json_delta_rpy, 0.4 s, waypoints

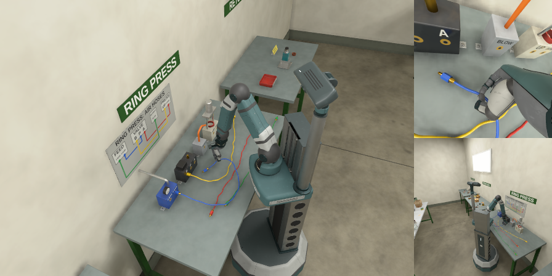R 290 -251 35, 0 45 -89, 21 -87 -44, 0, tips 18 35 107, 19 50 109, 7 46 62. Base. Camera 477 1004 1473, -8 -71 -70, -98 17 -7

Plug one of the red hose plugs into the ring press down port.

{"arm": {"position": {"x": -10.8, "y": -6.4, "z": -26.5}, "rotation": {"roll": -0.4, "pitch": 0.0, "yaw": -0.3}, "thumb": {"thumb_x": 2.0, "thumb_y": 14.6, "thumb_z": -8.1}, "index": {"index_x": 4.0, "index_y": -14.8, "index_z": -11.9}, "middle": {"middle_x": 0.0, "middle_y": -0.5, "middle_z": 0.6}}, "base": {"forward": -0.1, "left": 0.0, "turn_left": 0.0}}
